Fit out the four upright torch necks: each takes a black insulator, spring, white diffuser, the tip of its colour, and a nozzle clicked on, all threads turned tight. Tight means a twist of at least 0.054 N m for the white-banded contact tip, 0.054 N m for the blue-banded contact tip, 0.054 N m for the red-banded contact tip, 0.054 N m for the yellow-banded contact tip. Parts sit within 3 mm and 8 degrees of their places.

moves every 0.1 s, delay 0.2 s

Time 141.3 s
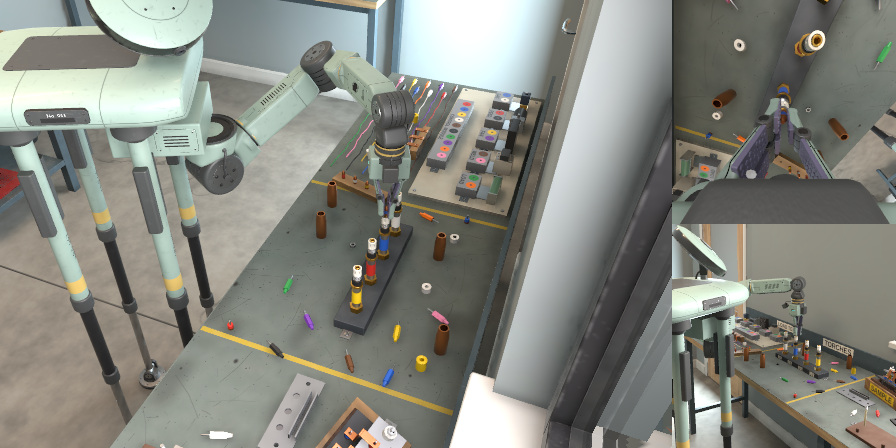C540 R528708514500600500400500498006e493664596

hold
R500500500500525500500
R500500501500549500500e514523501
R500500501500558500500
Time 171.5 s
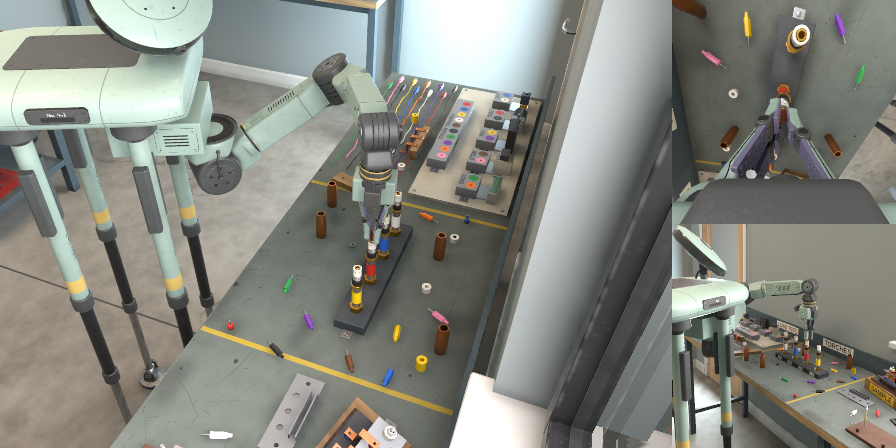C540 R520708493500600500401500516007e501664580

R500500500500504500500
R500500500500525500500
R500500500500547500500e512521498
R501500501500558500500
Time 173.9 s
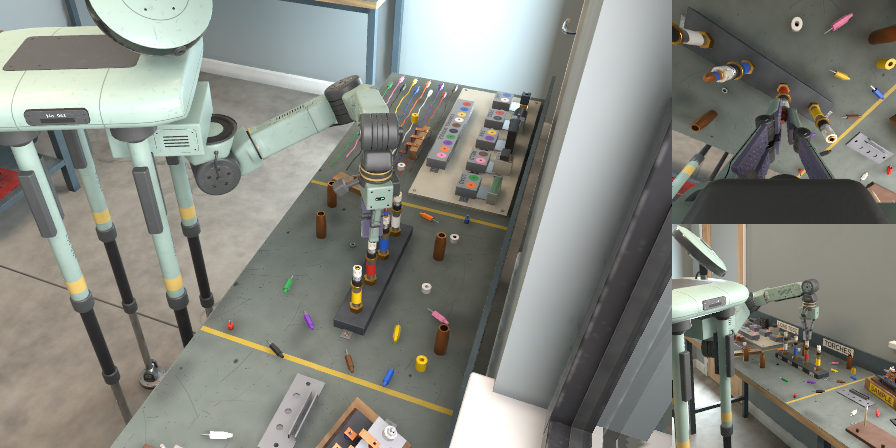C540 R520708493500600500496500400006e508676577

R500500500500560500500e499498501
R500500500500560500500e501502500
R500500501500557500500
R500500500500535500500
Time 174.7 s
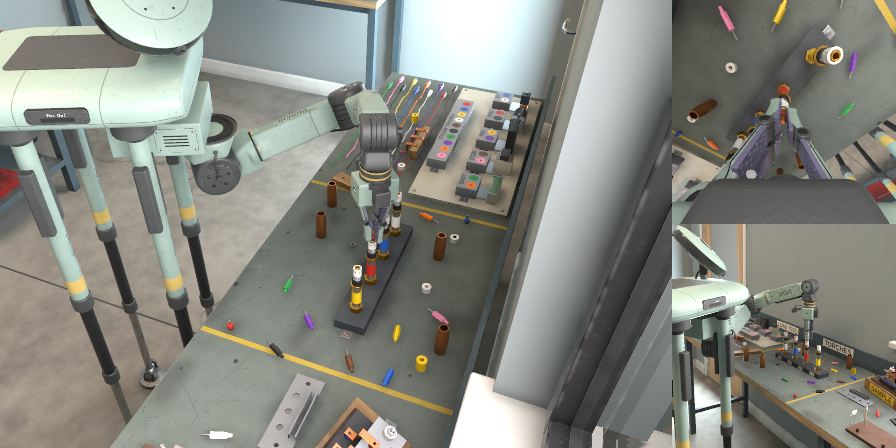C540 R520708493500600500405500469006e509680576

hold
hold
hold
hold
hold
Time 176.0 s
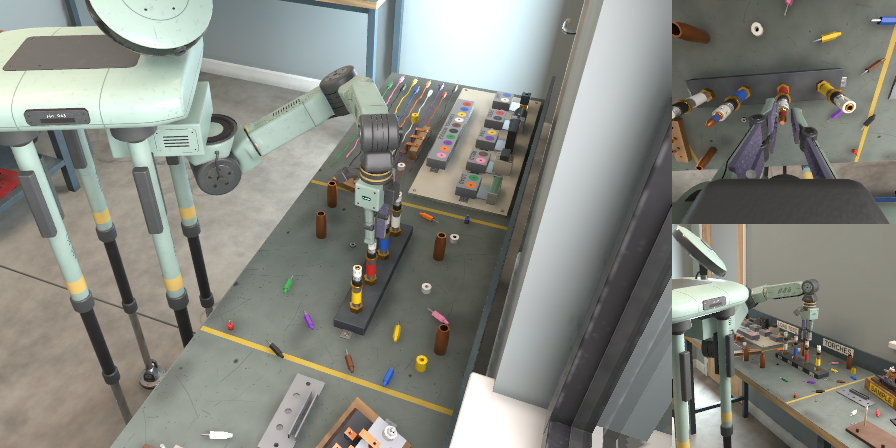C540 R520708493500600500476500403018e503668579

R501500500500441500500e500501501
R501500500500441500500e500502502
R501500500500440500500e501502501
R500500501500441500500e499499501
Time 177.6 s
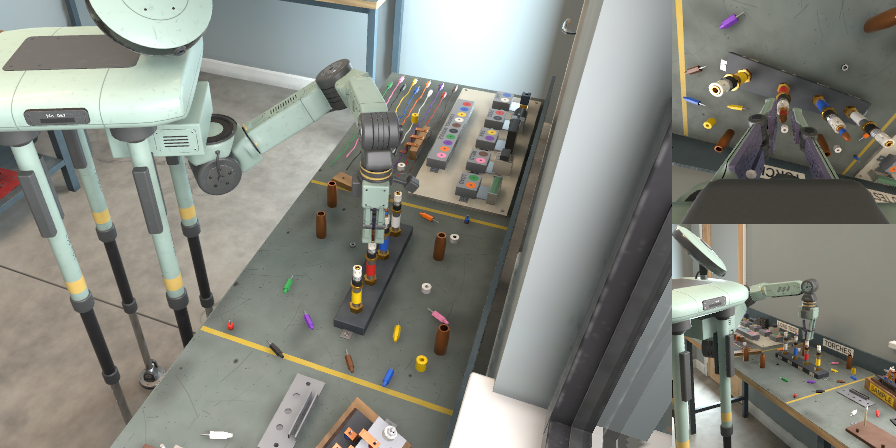C540 R520708493500600500473500596018e503668580

R500500499500440500500e499498499
R500500499500441500500
R499500500500451500489e491485501
R499499500500472500500
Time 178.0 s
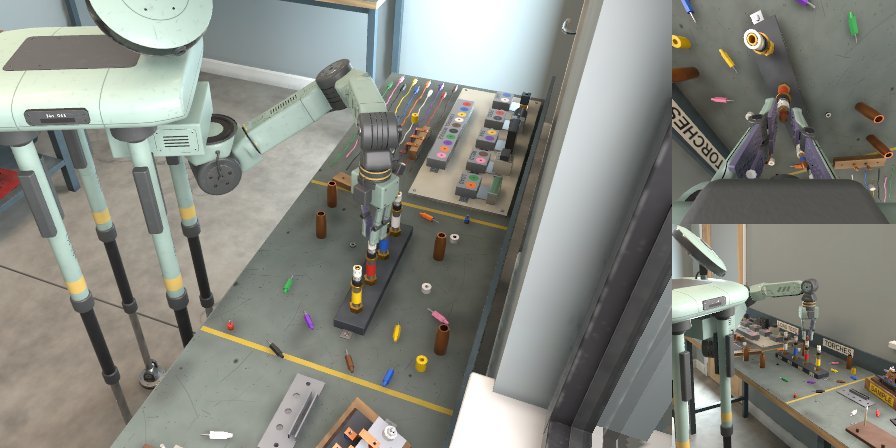C540 R520708493500600500414500551018e502666580

R500500500500489501500
hold
hold
hold
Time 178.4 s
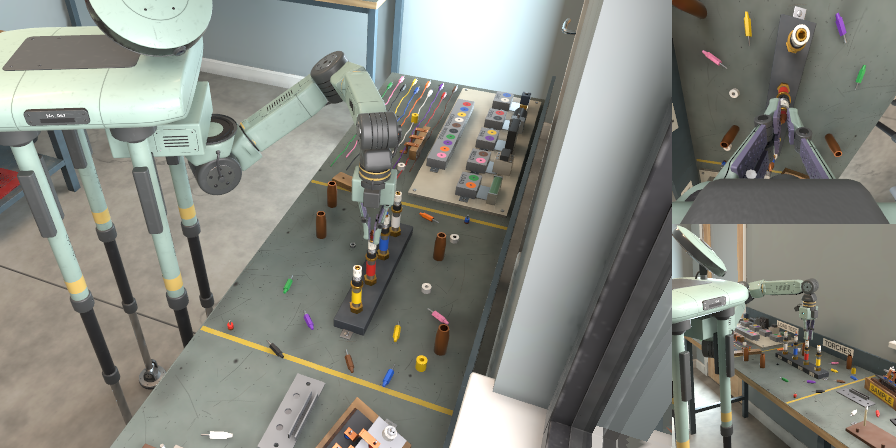C540 R520708493500600500401500516007e500663580

R500500500500500500497
hold
hold
R500500500500525500500
R500500500500550500500
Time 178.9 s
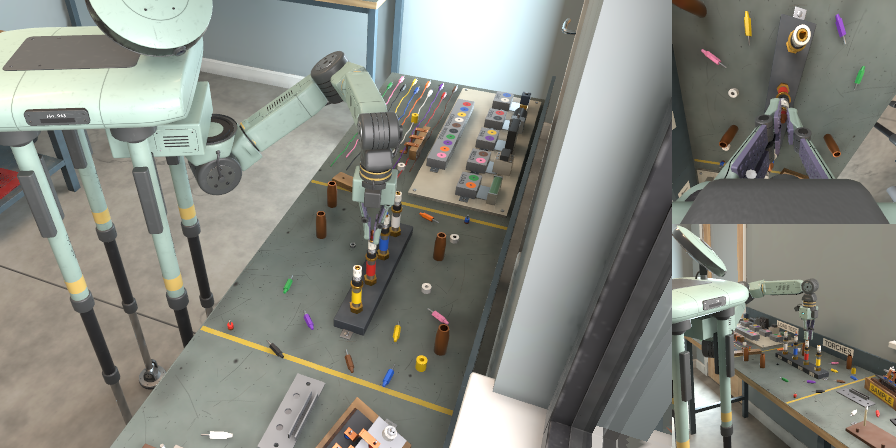C540 R520708493500600500401500516006e500663580

R501500501499560500500
R501500500499560500500e514526497
R501500500500561500500
R501500500500561500500e507514497
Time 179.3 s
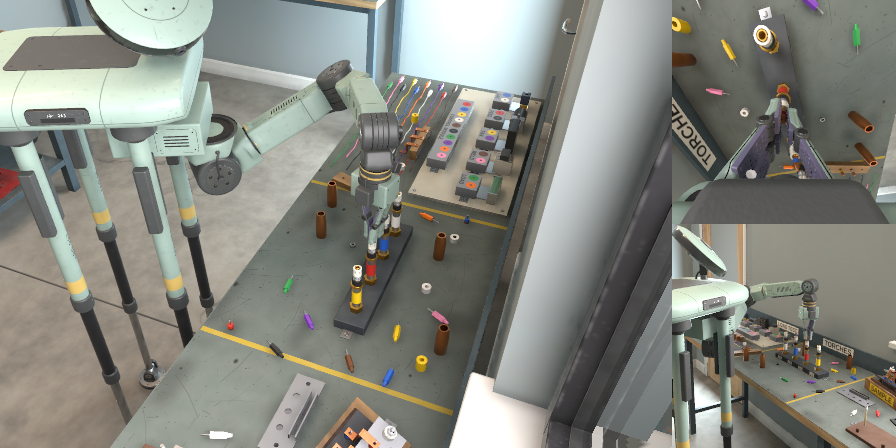C540 R520708493500600500434500575006e505672579

R501500500499560500500e503507499
R501500500499560500500e500500501
R501500500500560500500
R501500500500561500500e500500500
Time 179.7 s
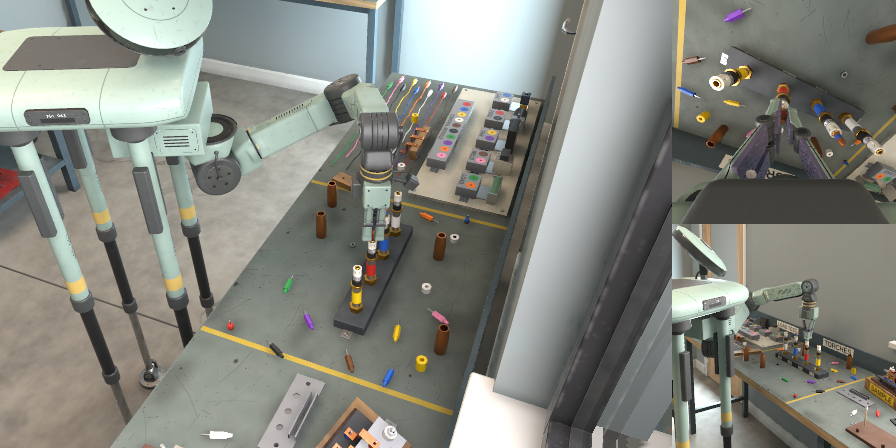C540 R520708493500600500517500599006e507676578

R501500499500561500500e500500500
R501500499500560500500e498496501
R501500499500560500500
R500500499500561500500e500501500
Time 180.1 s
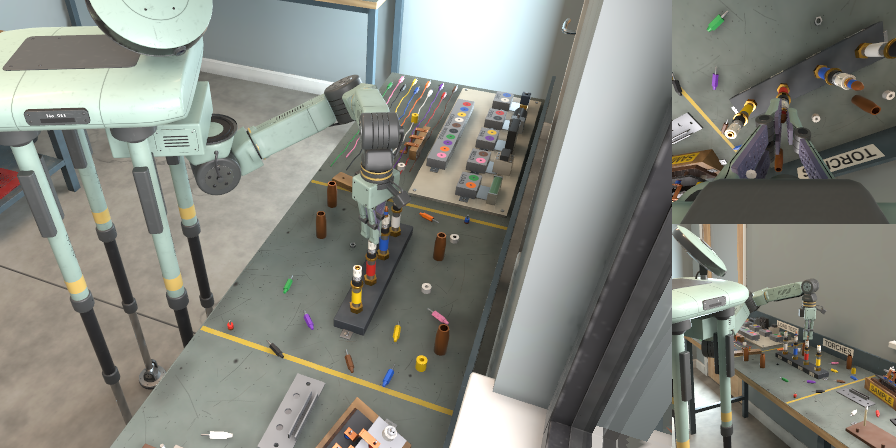C540 R520708493500600500587500549006e507676577

R500500499499560500500e499498501
R500500499500561500500e499498501
R500500499500560500500e499497500
R500500499500560500500e501502499
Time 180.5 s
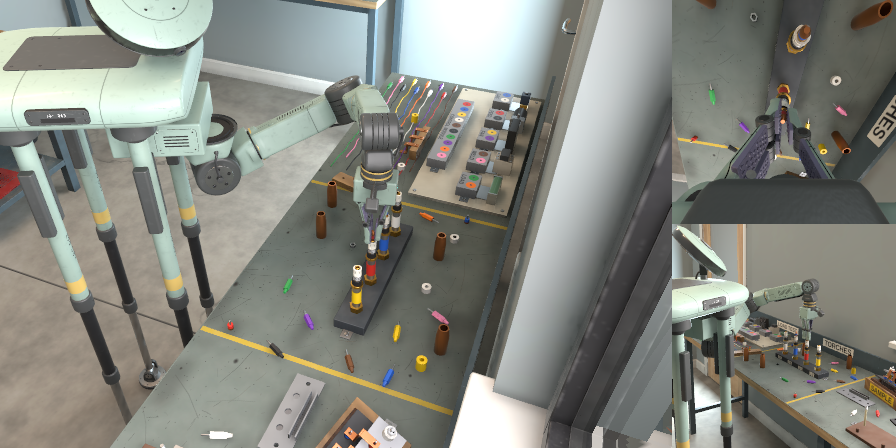C540 R520708493500600500593500463006e508676577

R500500500500560500500e500500500
R500500500500561500500e501502500
R500500500500561500500e499498501
R500500500500560500500e501502499
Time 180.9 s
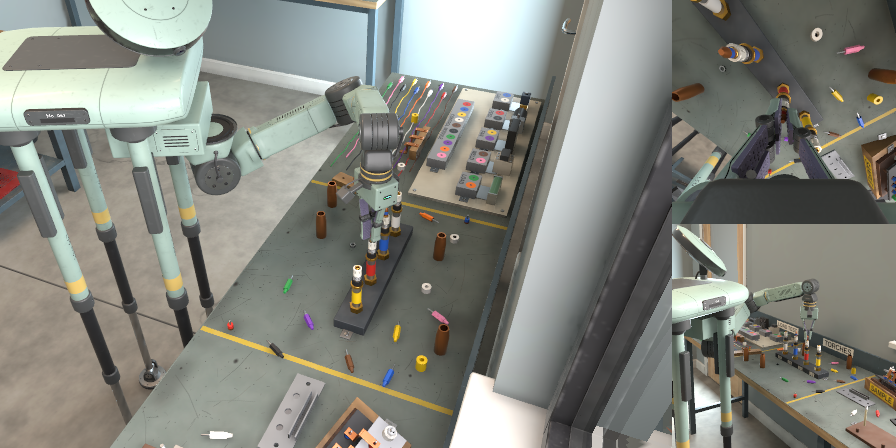C540 R520708493500600500529500404006e508677577

R500500500500561500500e499499500
R500500500500559500500
R500500500500560500500e501502500
R500500500500556500500e500499500
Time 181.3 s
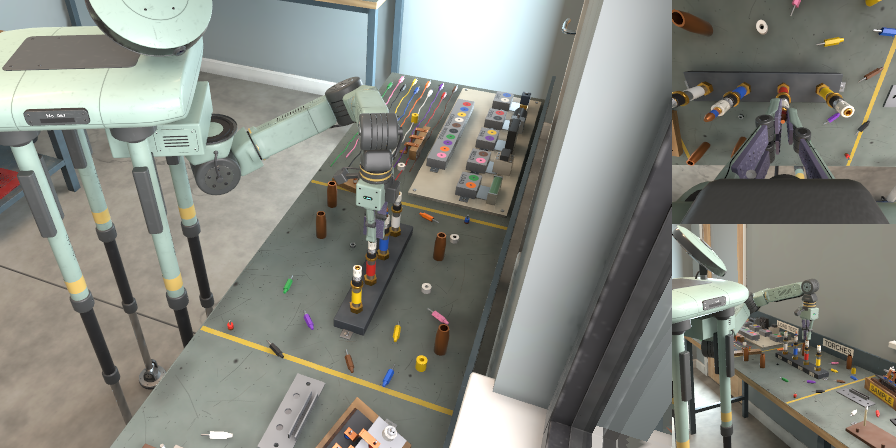C540 R520708493500600500444500417006e508678577

R500500500500535500500
R500500500500513500500
hold
hold
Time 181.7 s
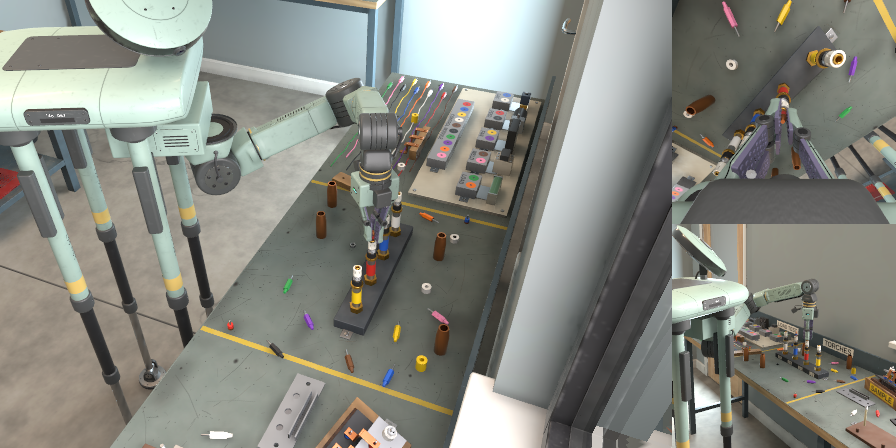C540 R520708493500600500405500468006e508678577

R500500500500499500512
hold
hold
hold
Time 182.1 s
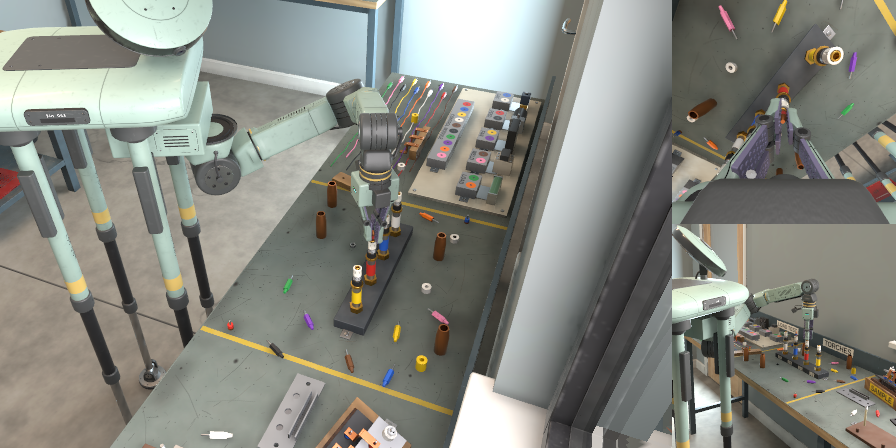C540 R520708493500600500405500468012e508678577

R500500500500496500500
R501500500500476500500
R501500500500453500500
R500500499500442500500
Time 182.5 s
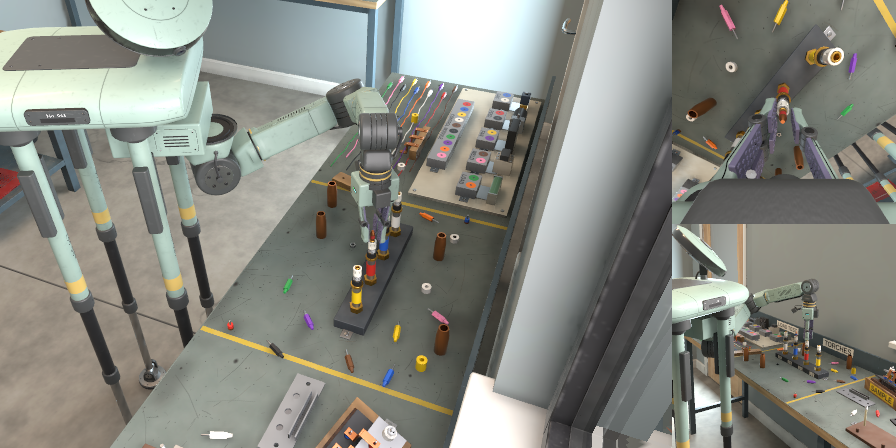C540 R520708493500600500411500455018e508677577

R500500499500440500500
R501500500500440500500
R501500500500440500500e494489502
R501500500500440500500e500500501
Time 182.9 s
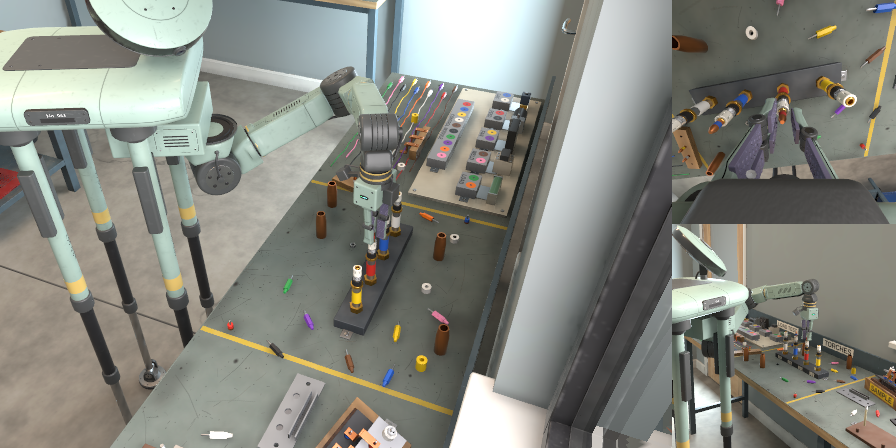C540 R520708492500600500477500403018e503668579

R501500500500441500500e501503500
R501500501500440500500e500502501
R500500501500439500500e501502501
R500500500500441500500e499498501
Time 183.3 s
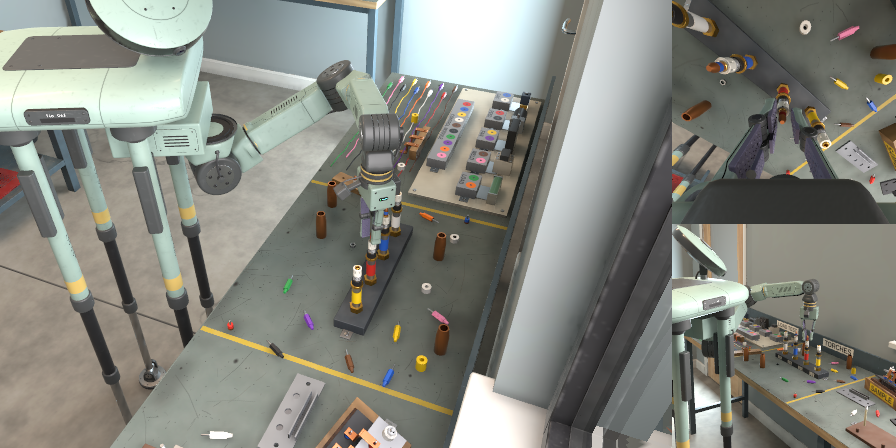C540 R520708492500600500552500415018e503668579

R500500500500440500500e500500501
R501500501500440500500e498497501
R501500501500439500500e499499501
R500500501500441500500e502504500
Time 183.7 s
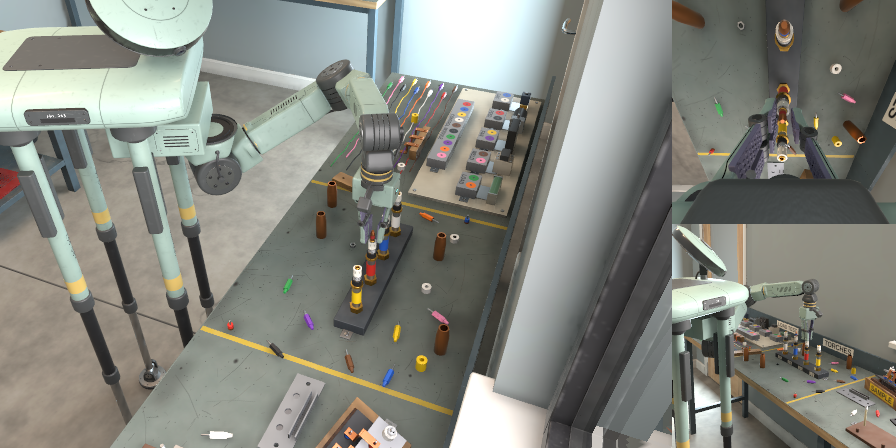C540 R520708493500600500600500498018e503668579

R499500500500441500500e500500501
R499500501500440500500e500500500
R499500501500441500500e499499501
R500500500500440500500e500500500
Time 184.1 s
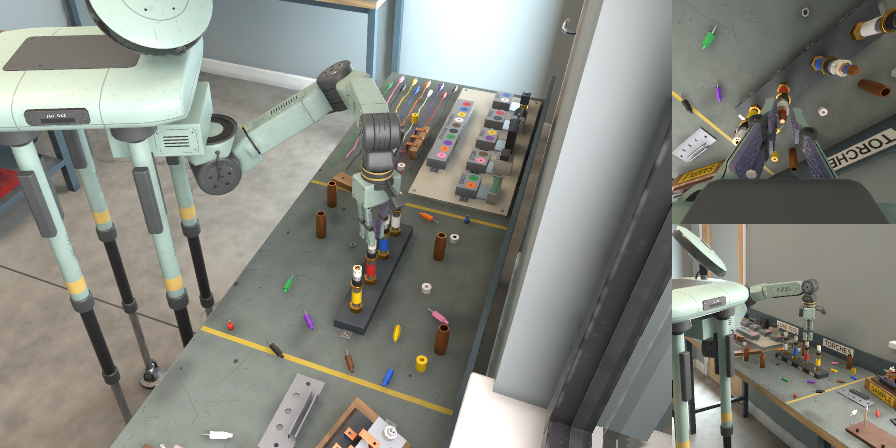C540 R520708493500600500573500568018e503668580

R500500500500441500500e502503499
R499500500500440500500e500500500
R499500500500441500500e500499500
R499500500500441500500e500499499
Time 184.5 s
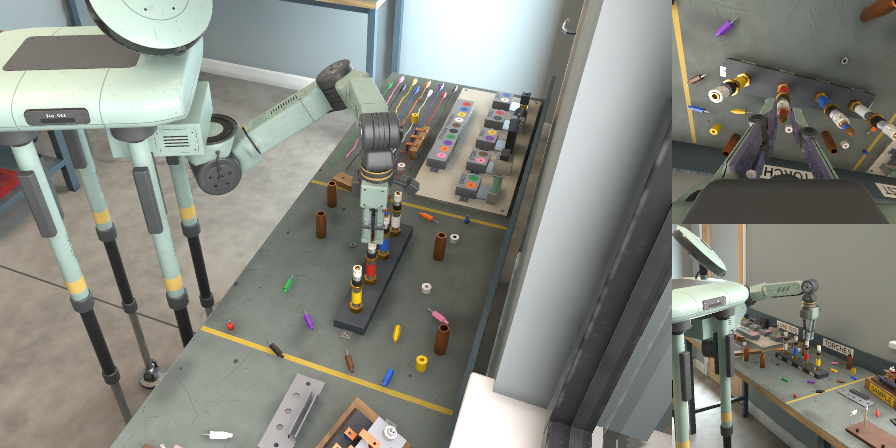C540 R520708493500600500494500600018e503668580

R499500499500440500500e499498499
R500500500500440500500
R500500500500444500489e496493500
R499499499500462500500e501501499
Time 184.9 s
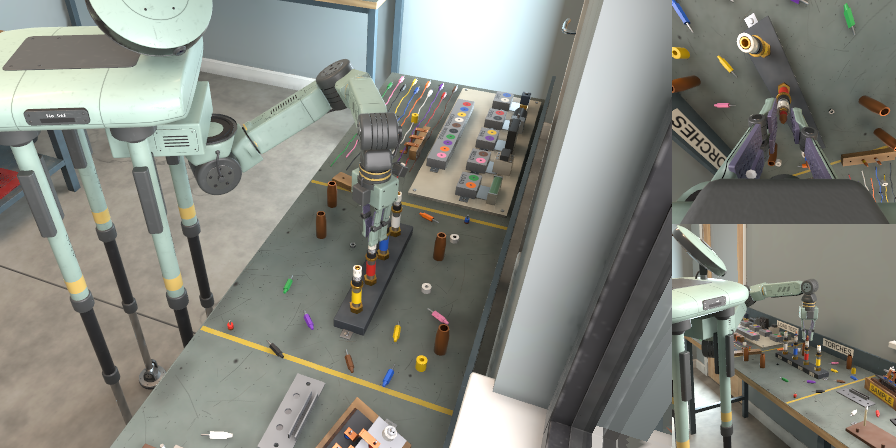C540 R520708493500600500413500549018e502666580

R500500499500482501500
R500500500500494501500
hold
hold
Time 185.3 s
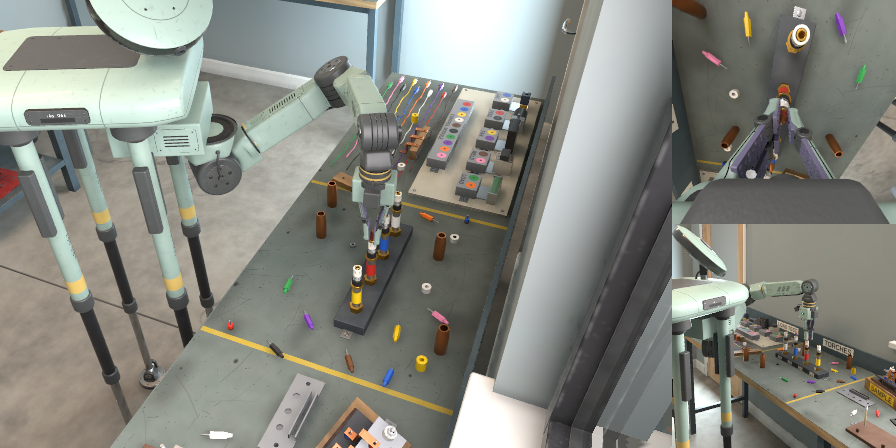C540 R520708493500600500401500515007e502666579

R500500500500500500497
hold
hold
R500500500500525499500
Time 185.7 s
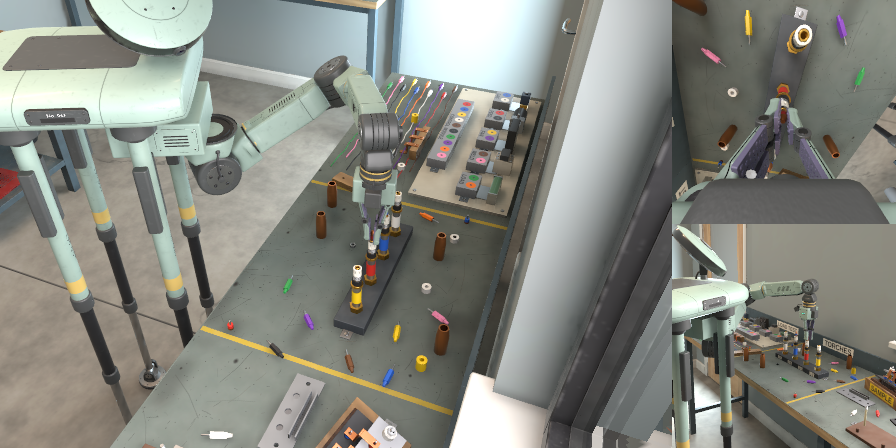C540 R520708493500600500401499514006e502666579

R500500500500550500500
R501500500500559500500e513525498
R501500500499561500500
R501500500499561500500e508517497
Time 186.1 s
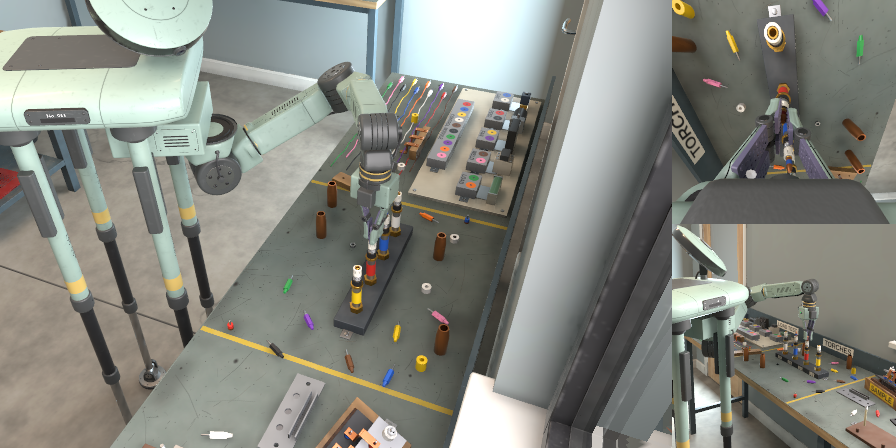C540 R520708493500600500425500566006e505672579

R501500500500560500500e504508498
R501500500500561500500e500500500
R501500500500561500500e500500500
R501500500500561500500e499498501
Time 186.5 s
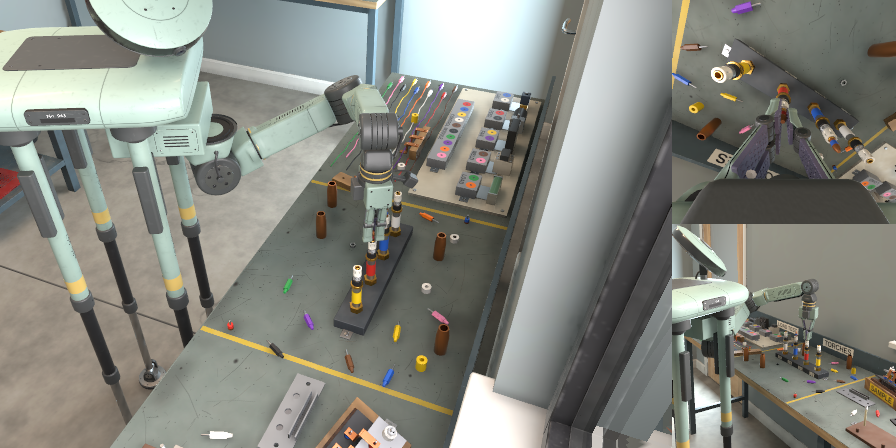C540 R520708493500600500505500600006e507676578

R501500500500560500500
R501500499500560500500e500500500
R501500499500560500500e499498500
R501500499500559500500e499498501
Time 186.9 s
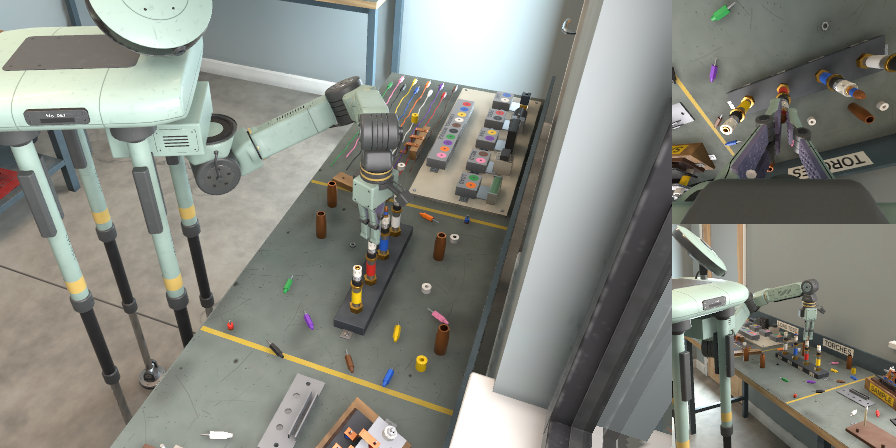C540 R520708493500600500588500548006e508677577

R501500499500560500500e501502500
R500500499500561500500e500501500
R500500499500561500500e499498500
R500500499500560500500e500500500
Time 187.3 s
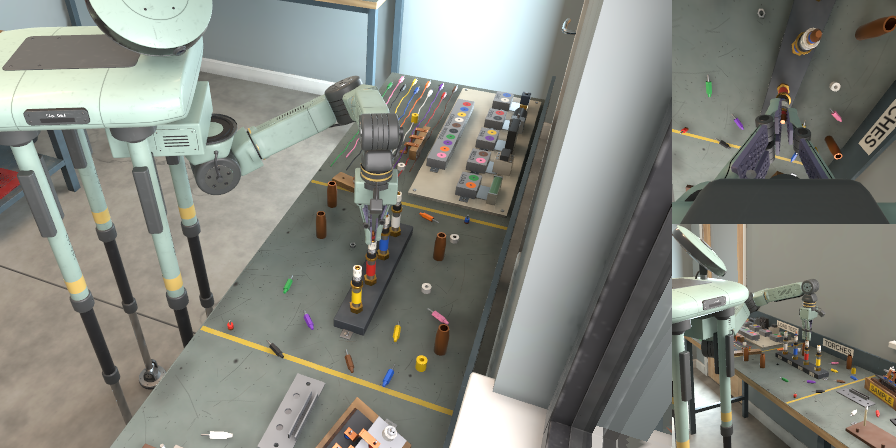C540 R520708493500600500596500473006e508677577

R500500499500561500500e499497501
R500500500500560500500e501502499
R500500500500561500500e500500500
R500500500500560500500e500501501
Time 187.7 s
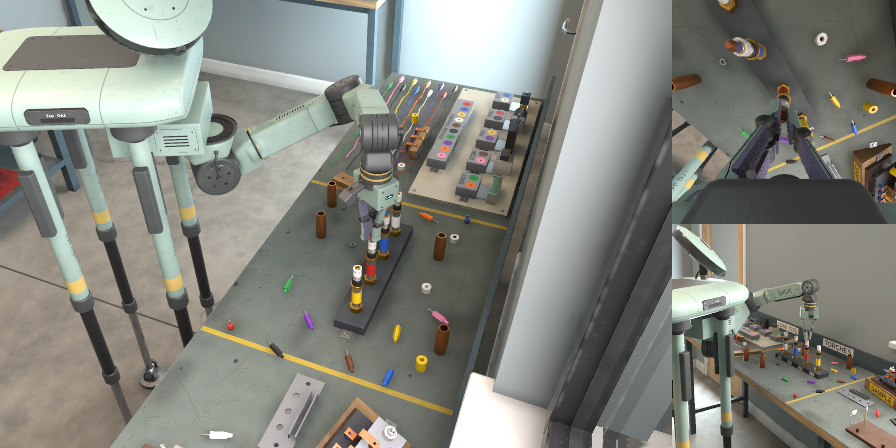C540 R520708493500600500528500404006e508677577

R500500500500560500500e499498501
R500500500500561500500e501502499
R500500500500559500500e500500500
R500500500500561500500
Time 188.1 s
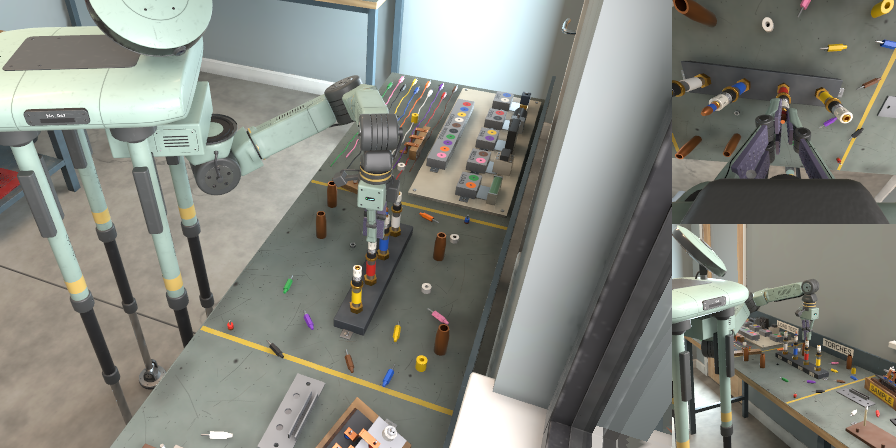C540 R520708493500600500453500412006e508677577

R500500500500558500500
R500500500500535500500
hold
R500500500500502500500
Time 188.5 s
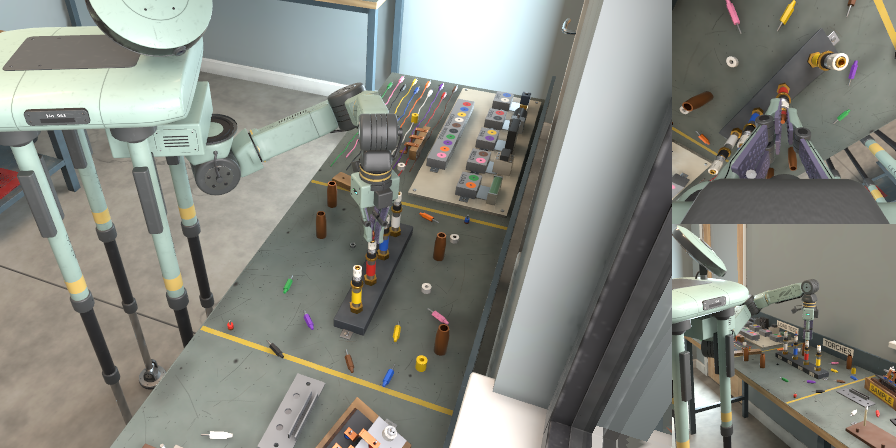C540 R520709493500600500405500467006e510681576

hold
hold
R500500500500500500512
hold
hold
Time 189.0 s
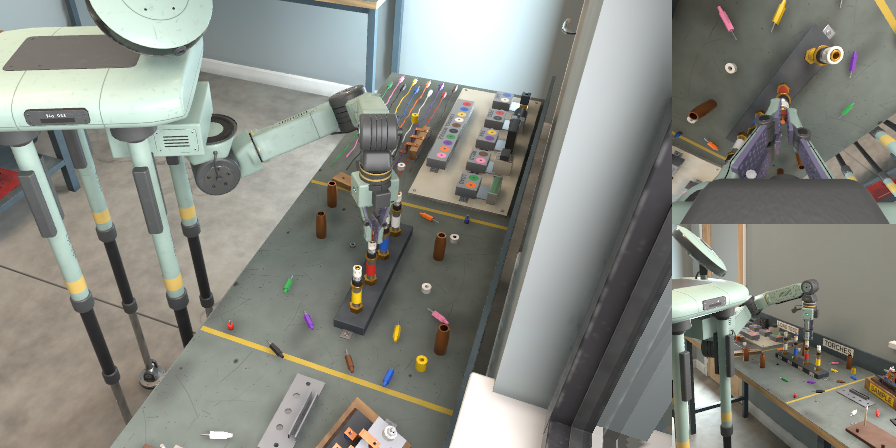C540 R520709493500600500405500469008e510681576

hold
R500500500500496500500
R501500500500477500500e495489504
R501500499500457500500
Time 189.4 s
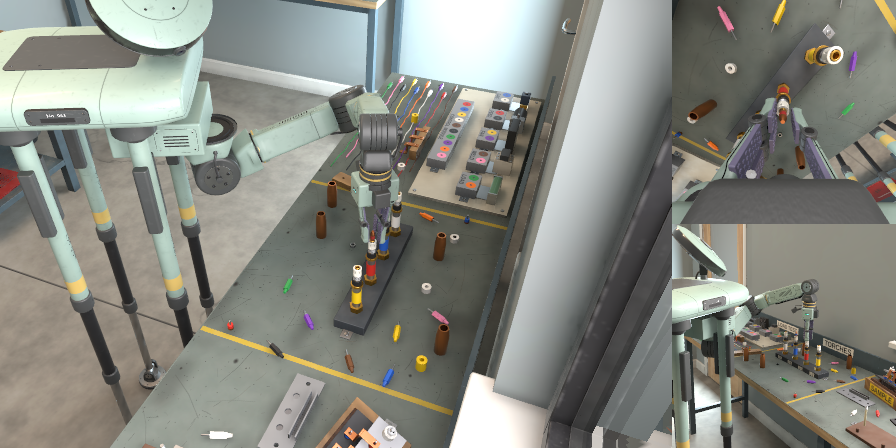C540 R520709493500600500405500467018e510681576

R500500500500448500500
R500500500500446500500
R500500500500445500500
R501500500500446500500
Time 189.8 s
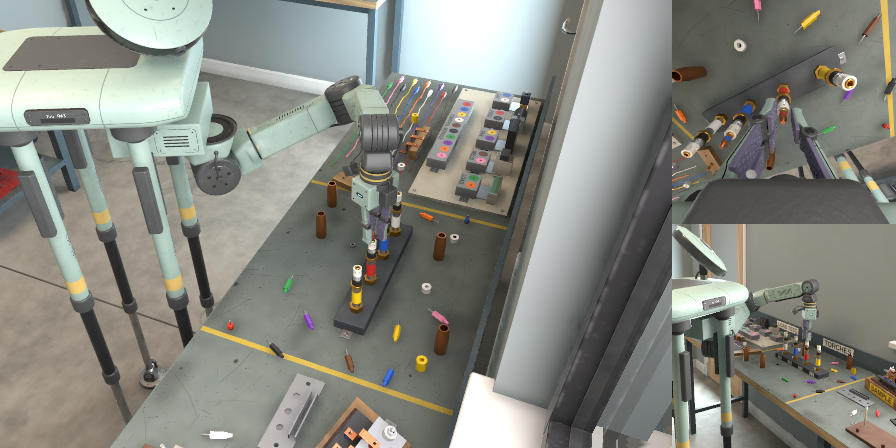C540 R520709493500600500450500414018e506673578

R501500500500445500500e494489502
R501500500500445500500e496493501
R501500500500445500500e500499500
R501500500500446500500e500500501
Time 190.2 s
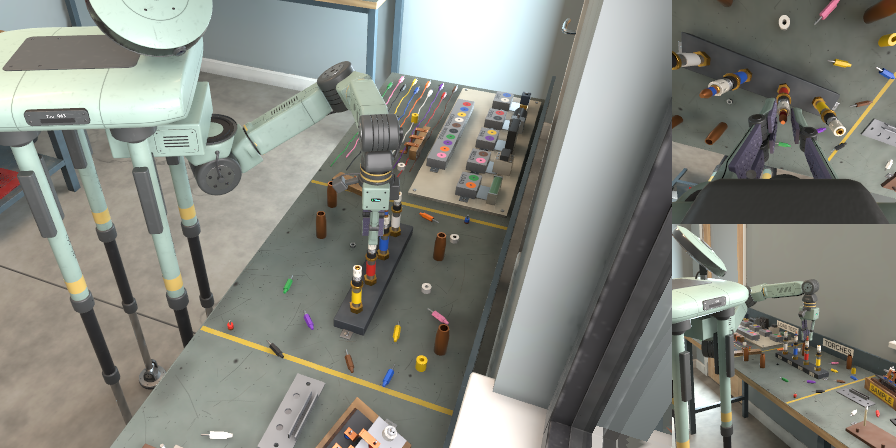C540 R520709492500600500528500404018e503668579

R501500500500446500500e501502501
R501500501500445500500e498498501
R500500501500445500500e499499501
R500500501500444500500e501502501
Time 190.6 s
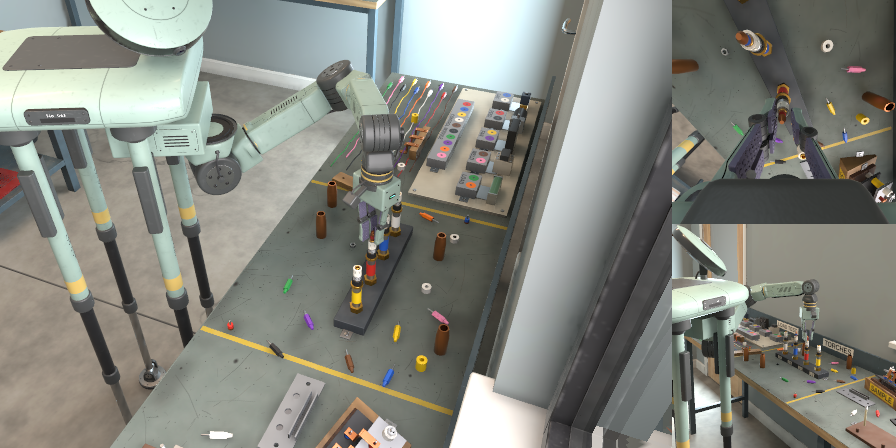C540 R520709493500600500583500444018e503668579

R500500500500446500500e500501501
R500500501500446500500e501503500
R500499501500446500500e499498501
R499500500500449500482e501501500
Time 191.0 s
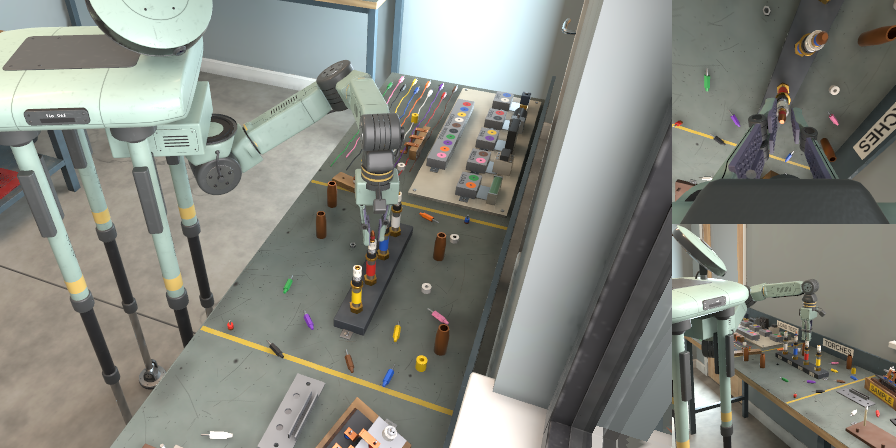C540 R520709493500600500598500522018e503668579

R499500500500465500500e502503500
R500501500500483500500
hold
hold
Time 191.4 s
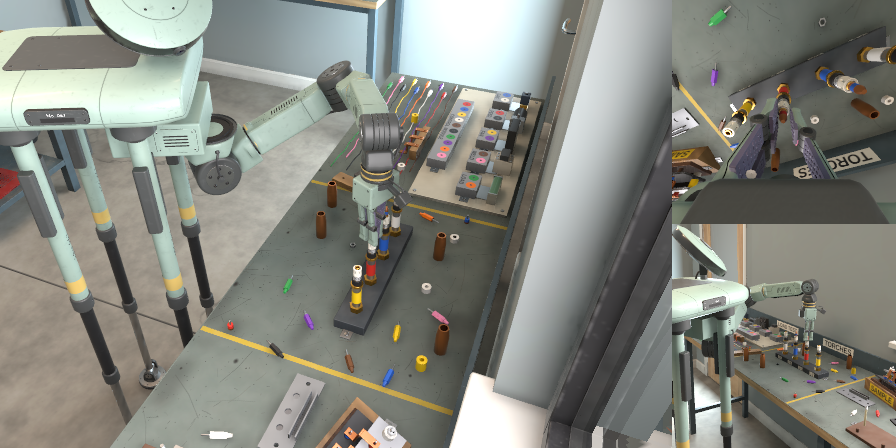C540 R520709493500600500566501575009e503669579

hold
hold
hold
R501500501500522500500
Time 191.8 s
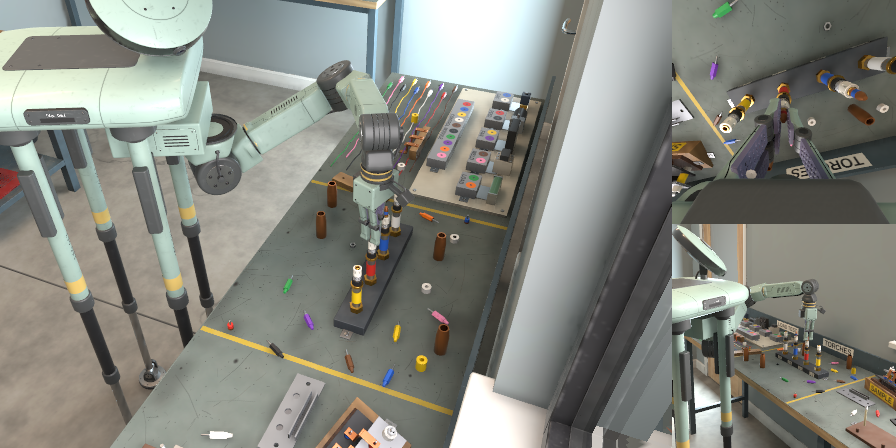C540 R520709493500600500565500576007e503668579

R501500499500545500500
R501500499500554500500
R501500499500554500500
R501500499500555500500e504509498
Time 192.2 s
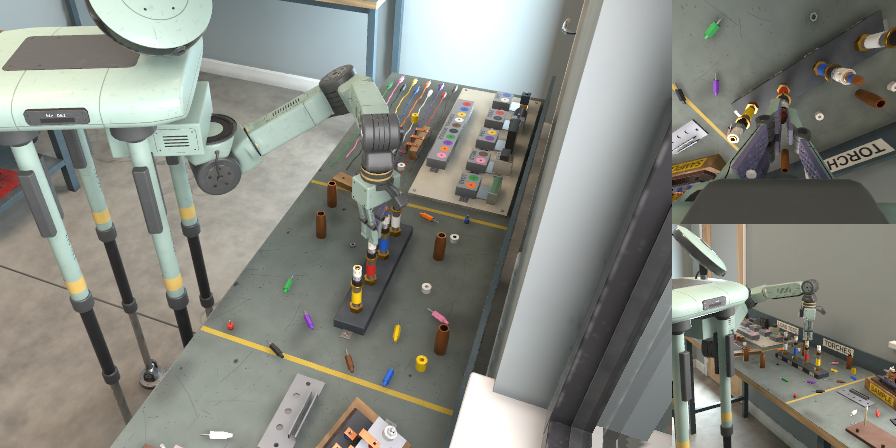C540 R520709493500600500590500543006e506674578

R501500499499554500500e502505499
R501500499499555500500e500500500
R500500499500556500500e501502499
R500500499500554500500e499498500
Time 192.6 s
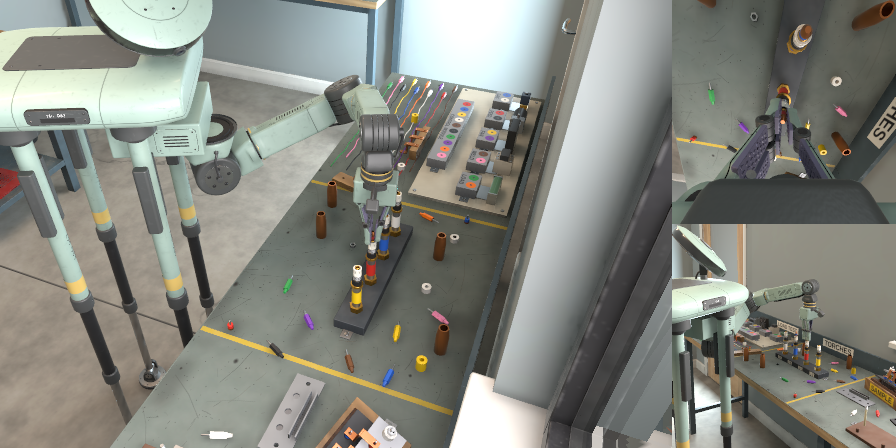C540 R520709493500600500594500465006e508677577

R500500499500554500500e500500500
R500500499500555500500e499497501
R500500499500552500500
R500500500500532500500e501503499
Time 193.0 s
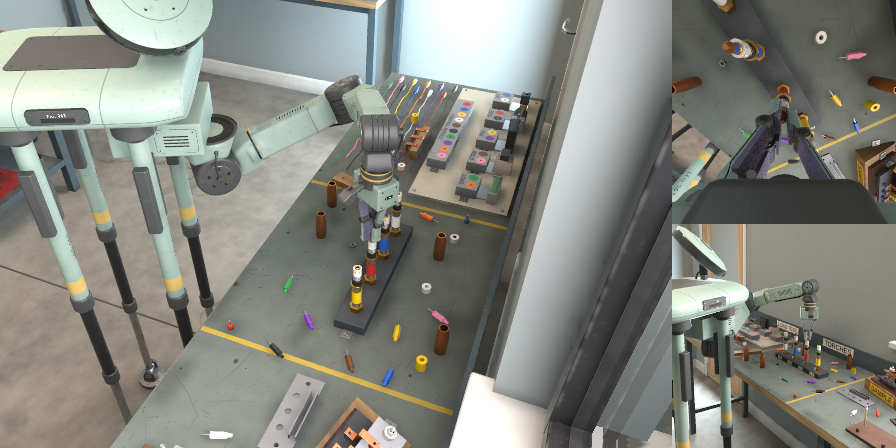C540 R520709493500600500539500408005e508676577

R501500500500513500500
hold
hold
R500500500500522500510e498495502
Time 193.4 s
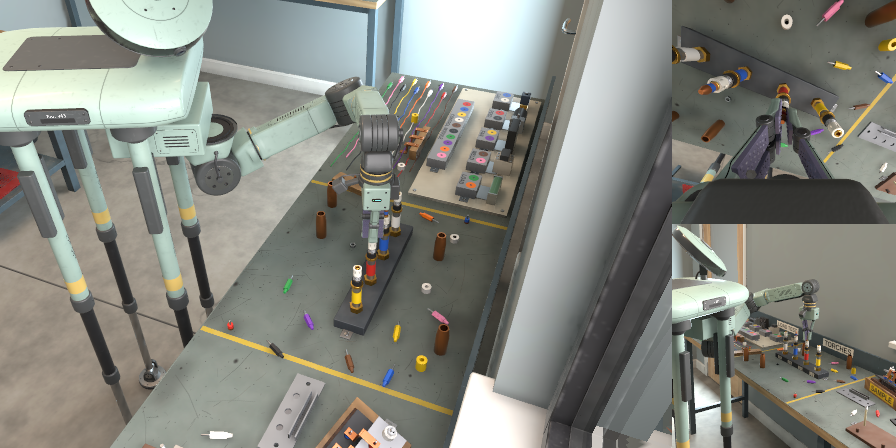C540 R520709492500600500501500400005e508677577

R500500500500544500500e500499501
R500500500500553500500e499498501
R501500501500550500500e500501500
R502500501500532500500
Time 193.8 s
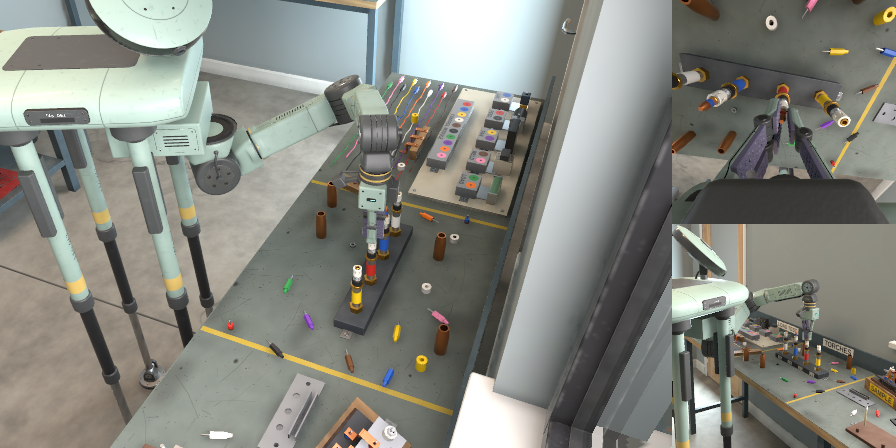C540 R519709492500600500461500408014e508676577

R501500500500513500500
R500500499
hold
R500498500500499500508
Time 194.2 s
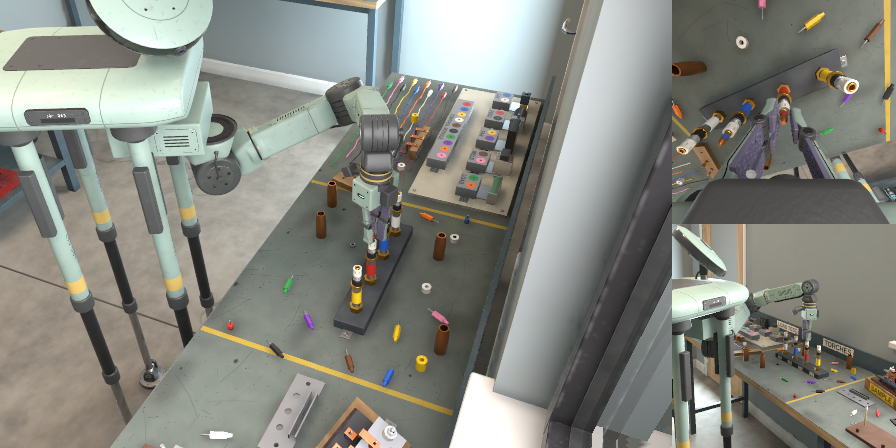C540 R520709493500600500429500430016e508677577

R500485500500498500500
R500470502500495500500
R499461509500485500500
R499462519500473500500
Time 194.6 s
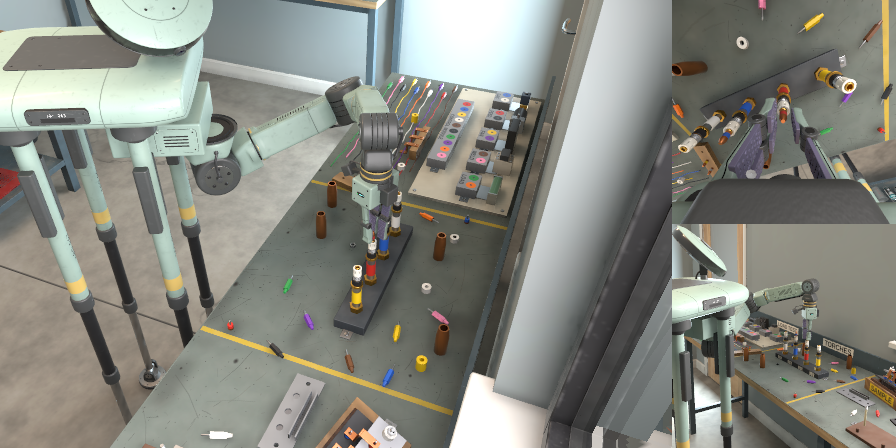C540 R520702493500600500431500427024e507674576

R498482535500464500500
R498506546500461500500e478493548
R498519552500460500500e474498554
R497521552500459501500e471500552
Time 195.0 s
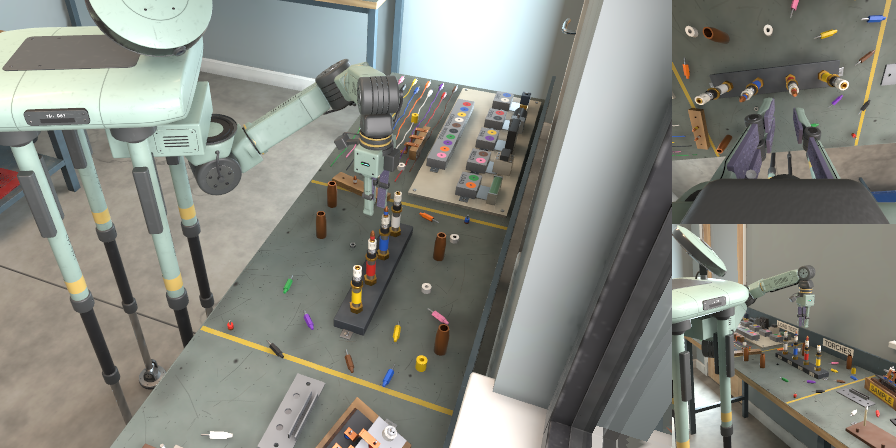C540 R519694503500600500466500406024e499667588

R497521550500460501500e468501548
R497521550500460500500
R497521552501459500500
R497521553500458501500
